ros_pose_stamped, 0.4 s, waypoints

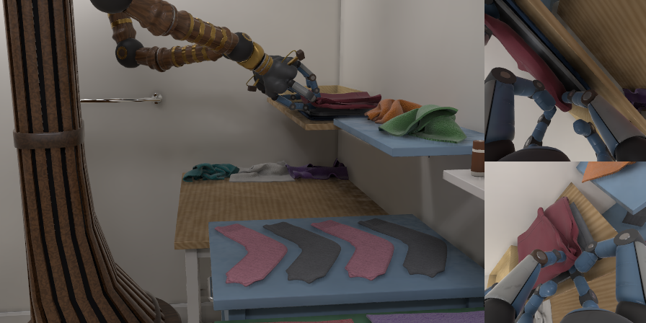R 672 -406 1127, 82 3 -57, -57 10 -82, 4, tips 0 -10 178, 34 0 132, 0 13 180, -34 0 133. L 707 -204 1130, 77 -31 -56, -56 10 -82, 26, tips 0 4 175, 34 0 132, 0 -41 179, -34 0 132. Camera 46 -1943 1282, 25 95 -20, 97 -26 -1
right_pose: {position: {x: 0.6718, y: -0.4056, z: 1.1271}, orientation: {x: -0.600, y: 0.651, z: -0.301, w: 0.355}}
right_gripper: {position: 0.0036}
right_thumb: {thumb_x: 0.0000, thumb_y: -0.0100, thumb_z: 0.1780}
right_index: {index_x: 0.0340, index_y: 0.0001, index_z: 0.1322}
right_middle: {middle_x: 0.0005, middle_y: 0.0132, middle_z: 0.1798}
right_ring: {ring_x: -0.0340, ring_y: -0.0002, ring_z: 0.1327}
left_pose: {position: {x: 0.7074, y: -0.2036, z: 1.1295}, orientation: {x: -0.538, y: 0.701, z: -0.404, w: 0.237}}
left_gripper: {position: 0.0259}
left_thumb: {thumb_x: 0.0000, thumb_y: 0.0043, thumb_z: 0.1754}
left_index: {index_x: 0.0343, index_y: -0.0004, index_z: 0.1320}
left_middle: {middle_x: 0.0000, middle_y: -0.0412, middle_z: 0.1795}
left_ring: {ring_x: -0.0338, ring_y: 0.0002, ring_z: 0.1322}

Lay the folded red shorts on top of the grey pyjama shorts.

right_pose: {position: {x: 0.6714, y: -0.4058, z: 1.1277}, orientation: {x: -0.600, y: 0.651, z: -0.301, w: 0.355}}
right_gripper: {position: 0.0101}
right_thumb: {thumb_x: 0.0000, thumb_y: -0.0316, thumb_z: 0.1807}
right_index: {index_x: 0.0344, index_y: 0.0002, index_z: 0.1322}
right_middle: {middle_x: -0.0004, middle_y: 0.0005, middle_z: 0.1724}
right_ring: {ring_x: -0.0344, ring_y: -0.0002, ring_z: 0.1328}
left_pose: {position: {x: 0.7072, y: -0.2036, z: 1.1297}, orientation: {x: -0.537, y: 0.700, z: -0.406, w: 0.237}}
left_gripper: {position: 0.0266}
left_thumb: {thumb_x: 0.0000, thumb_y: 0.0046, thumb_z: 0.1753}
left_index: {index_x: 0.0340, index_y: -0.0004, index_z: 0.1324}
left_middle: {middle_x: 0.0000, middle_y: -0.0424, middle_z: 0.1794}
left_ring: {ring_x: -0.0335, ring_y: 0.0004, ring_z: 0.1330}
